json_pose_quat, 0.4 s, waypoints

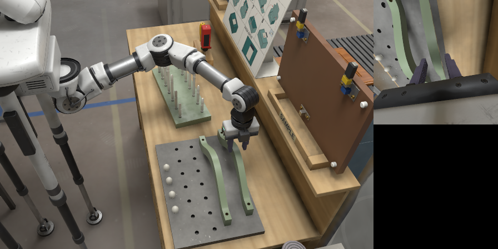R 782 -249 163, 0 0 -100, 100 -1 0, 41. Camera 448 -966 1079, 15 68 -72, 98 -21 0
{"arm": {"position": [0.782, -0.249, 0.163], "rotation": [0.001, -0.710, -0.704, -0.002], "gripper": 0.041}}

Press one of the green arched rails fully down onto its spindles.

{"arm": {"position": [0.782, -0.249, 0.119], "rotation": [-0.001, -0.711, -0.703, -0.002]}}
